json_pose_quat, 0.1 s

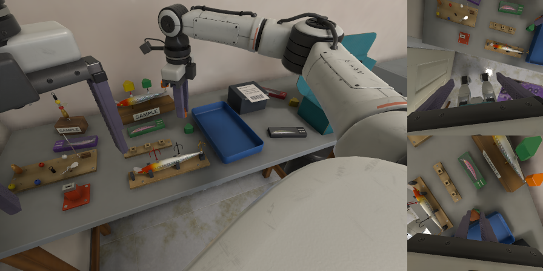R 550 -363 929, 1 0 -100, 51 -86 0, 26. L 371 -39 1085, 0 0 -100, 0 -100 0, 128. Base. Camera 130 -57 1296, 53 -51 -68, -69 -72 0
{"right": {"position": [0.550, -0.363, 0.929], "rotation": [0.001, 0.964, 0.264, 0.003], "gripper": 0.026}, "left": {"position": [0.371, -0.039, 1.085], "rotation": [0.000, 1.000, 0.000, 0.000], "gripper": 0.128}, "base": [0.000, 0.000, 0.000]}

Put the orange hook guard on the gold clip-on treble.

{"right": {"position": [0.517, -0.350, 0.939], "rotation": [-0.001, 0.940, 0.342, -0.001], "gripper": 0.000}, "left": {"position": [0.371, -0.038, 1.084], "rotation": [0.000, 1.000, 0.001, 0.000]}}
